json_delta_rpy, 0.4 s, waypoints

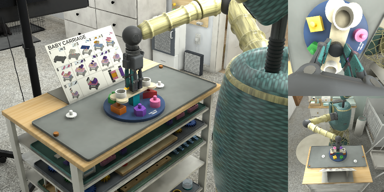R 656 -299 124, 0 0 -100, -92 39 0, 39. Base. Camera -17 1060 871, 37 -80 -47, -91 -41 -2

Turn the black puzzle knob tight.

{"arm": {"position": {"x": 0.3, "y": -0.7, "z": -0.6}, "rotation": {"roll": -0.1, "pitch": 0.1, "yaw": 32.3}, "grip": 0.43}, "base": {"forward": 0.1, "left": -0.1, "turn_left": 0.0}}
